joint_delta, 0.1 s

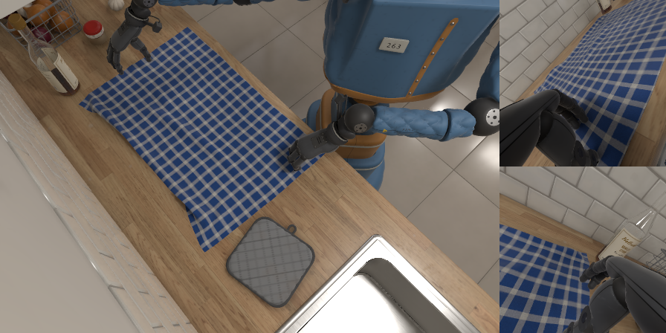R joints -37 33 82 91 51 -73 4, 81 -785 70, 8 7 -99, 47 -88 -2, 75, tips 17 1 125, 28 94 125, 6 93 124, -17 94 121. L joints 61 -11 -90 81 43 -56 27, 339 -244 17, 0 -1 -100, -34 94 -1, 44, tips 17 -16 124, 26 -77 125, 6 -77 125, -15 -78 121. Torso joints 449. Camera 784 -379 990, -38 -2 -92, -6 100 0

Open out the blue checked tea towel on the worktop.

R465419535586518490469491t500505499i499494500m500494500r501494500 L496503498499495506500499t500499500i500501500m500500500r500500500
